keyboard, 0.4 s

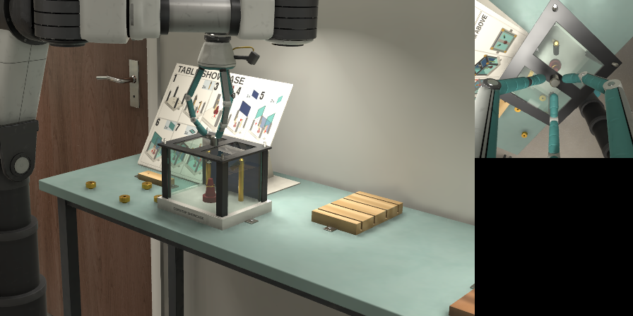R -47 449 1734, -3 100 -4, -56 -5 -83, 32, tips 0 -22 200, 19 11 200, -19 11 199. Base. Camera 637, 0 28 96, 100 -1 0

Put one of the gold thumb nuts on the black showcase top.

> a63 r22 w23 k4 q33 l2 x1
